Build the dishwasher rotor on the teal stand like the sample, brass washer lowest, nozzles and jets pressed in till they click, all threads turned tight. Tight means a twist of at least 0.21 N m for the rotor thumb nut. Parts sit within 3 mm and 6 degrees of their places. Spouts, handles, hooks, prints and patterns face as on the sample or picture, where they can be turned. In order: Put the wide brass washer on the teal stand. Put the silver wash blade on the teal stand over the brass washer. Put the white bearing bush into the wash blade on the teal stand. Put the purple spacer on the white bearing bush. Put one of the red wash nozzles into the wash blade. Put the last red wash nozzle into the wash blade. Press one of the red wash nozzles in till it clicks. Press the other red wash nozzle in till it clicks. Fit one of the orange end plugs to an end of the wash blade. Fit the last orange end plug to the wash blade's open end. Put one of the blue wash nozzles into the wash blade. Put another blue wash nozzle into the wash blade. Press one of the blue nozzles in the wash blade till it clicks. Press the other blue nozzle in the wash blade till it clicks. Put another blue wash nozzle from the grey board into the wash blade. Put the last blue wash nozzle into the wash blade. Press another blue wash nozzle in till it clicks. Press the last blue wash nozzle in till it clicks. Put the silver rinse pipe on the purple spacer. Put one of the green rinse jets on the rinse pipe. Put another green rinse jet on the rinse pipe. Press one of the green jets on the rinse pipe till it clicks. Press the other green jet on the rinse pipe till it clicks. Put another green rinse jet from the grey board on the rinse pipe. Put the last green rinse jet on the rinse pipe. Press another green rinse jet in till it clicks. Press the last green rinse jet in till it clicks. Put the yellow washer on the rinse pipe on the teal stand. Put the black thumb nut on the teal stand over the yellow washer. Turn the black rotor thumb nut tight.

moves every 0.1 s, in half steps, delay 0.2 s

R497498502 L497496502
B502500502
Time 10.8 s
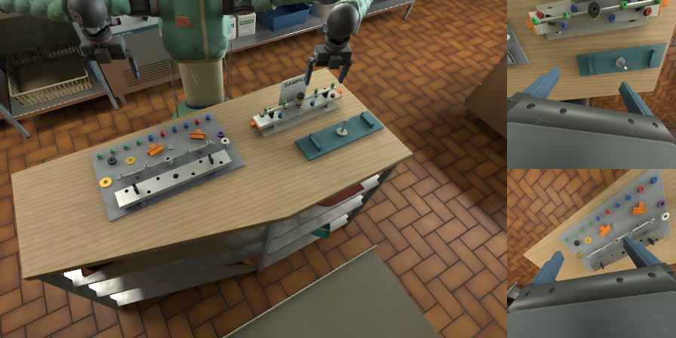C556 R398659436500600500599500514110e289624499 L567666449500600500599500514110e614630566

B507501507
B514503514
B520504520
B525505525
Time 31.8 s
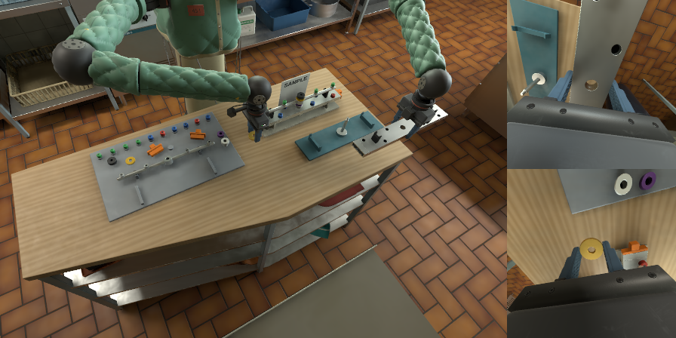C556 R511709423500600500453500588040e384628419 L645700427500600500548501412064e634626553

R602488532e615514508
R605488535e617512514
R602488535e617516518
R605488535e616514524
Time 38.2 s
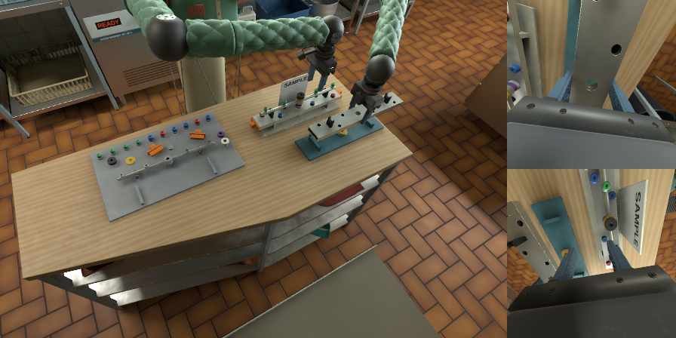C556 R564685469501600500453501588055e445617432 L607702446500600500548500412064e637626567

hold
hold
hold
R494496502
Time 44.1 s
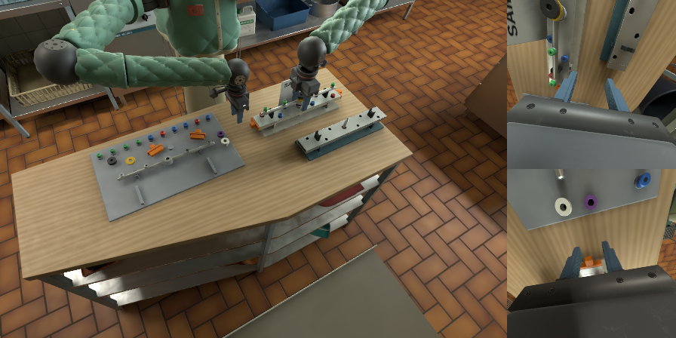C556 R489715448500600500453500588038e372630420 L547690446500600500548500412052e627613544

R441530484e448518510 L401540493e456512413
R470514492498498501500 L412548495e456514419
R490502500 L423558497
L449556498
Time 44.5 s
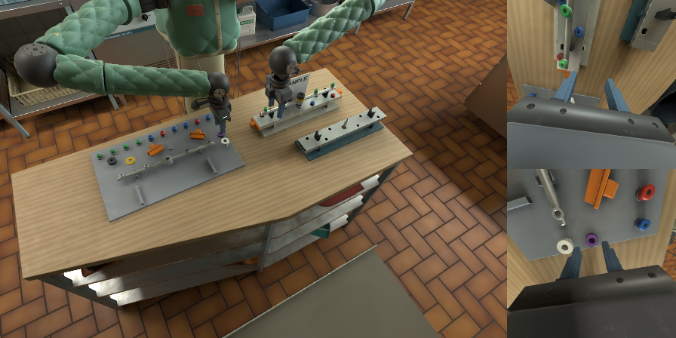C556 R474723443500600500452500588038e355635423 L526699444500600500548500412052e619613527

L473546500
L490524503
hold
L500496503
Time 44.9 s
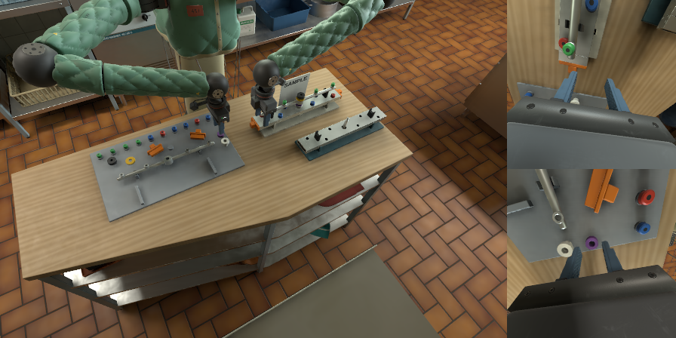C556 R474724443500600500452500588038e354635424 L516710443500600500548500412052e613617516

hold
hold
hold
R503498500 L501498502
R506500501
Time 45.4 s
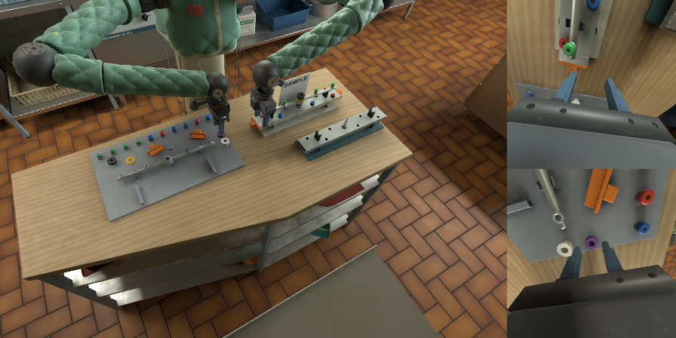C556 R474723443500600500452500588038e354635424 L516710444500600500548500412052e613618516

L501498502
hold
hold
hold
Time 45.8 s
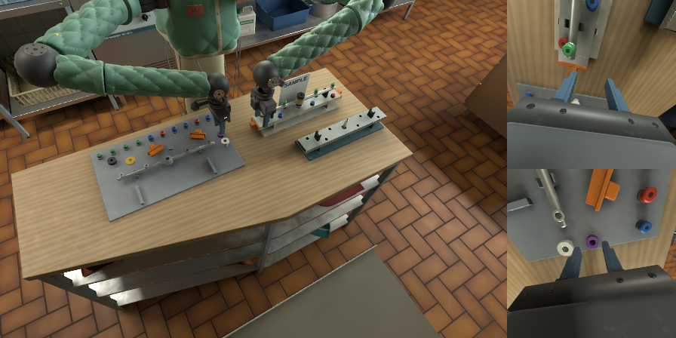C556 R475724443500600500452500588038e355635424 L516710444500600500548500412052e613618516

R501516504
R502534506502500499500
R501542504
R501536502
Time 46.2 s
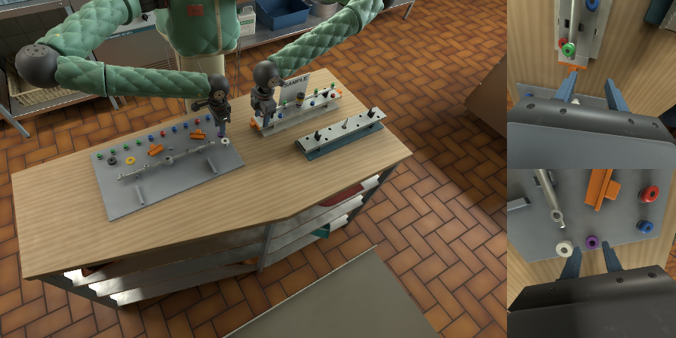C556 R475726444500600500452500588038e355636423 L516710444500600500548500412052e613618516

R500522503
R500510503
hold
hold
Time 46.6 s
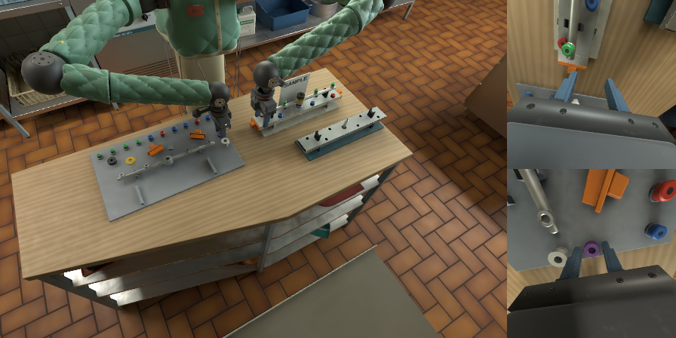C556 R475733444500600501452499588038e356641423 L516711443500600500548500412052e613618516

R501498502500500500462
hold
hold
L500498503
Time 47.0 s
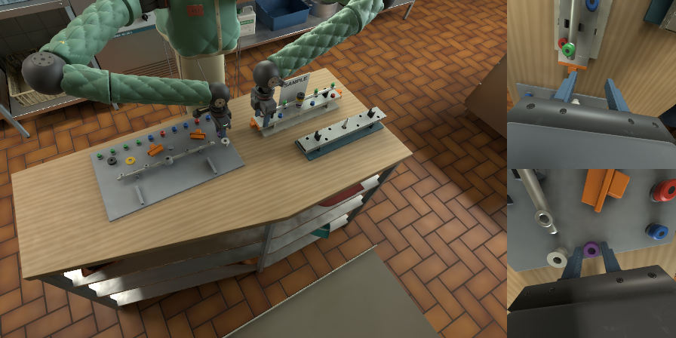C556 R475734444500600501452499588027e357642423 L516710444500600500548500412052e613618516

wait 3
R498474501
R497450502e494474502 L496498501
R493432500e491462504 L472504493
R482426496 L445512483
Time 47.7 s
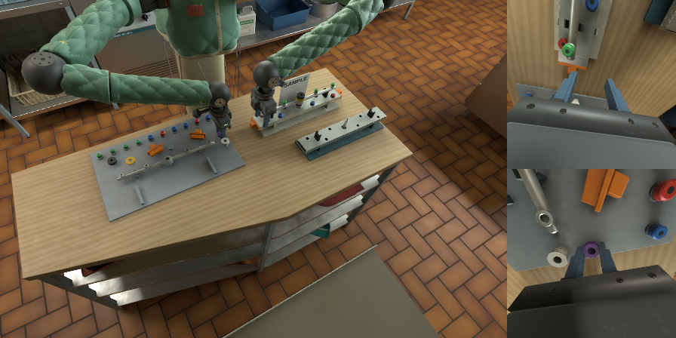C556 R475732444500600501452499588026e356641423 L516711444500600500548500412052e613618516

R454440484 L417518471e438514422
R425460475500500500500 L398524465e422518411
R409472470 L392526465e418522411
R406476469 L396524467e417522417
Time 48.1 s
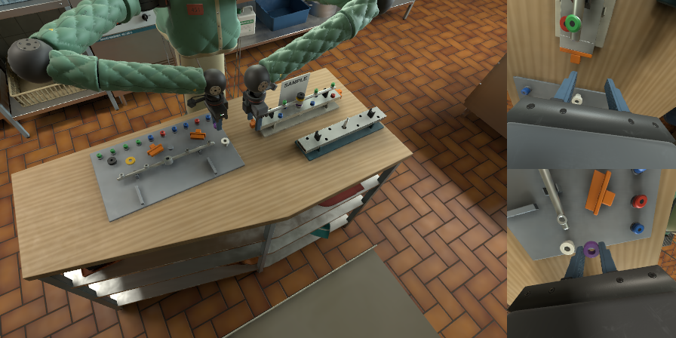C556 R471718442500600500452500588026e349633426 L506713440500600500548500412052e606619506

R409478470 L416520472
R414478471e416502544 L439512480
R432482478e435498537 L471506491
R451486484
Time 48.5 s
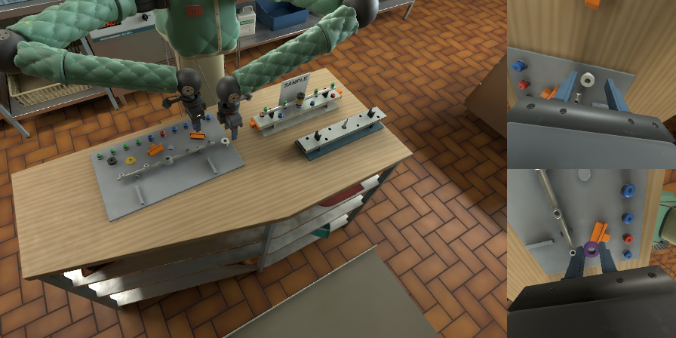C556 R451714435501600501452500588026e328632435 L485719432501600500548500412052e589621490

R475492493
hold
hold
hold
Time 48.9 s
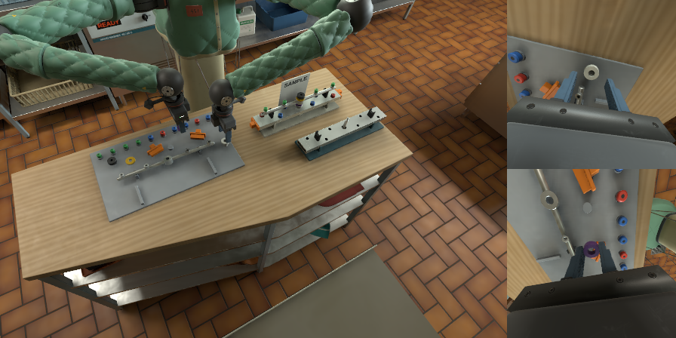C556 R440711432500600500452500588026e317632442 L481720431500600500548500412052e586623487

L500514503
L500530503
L500538503
L501530504
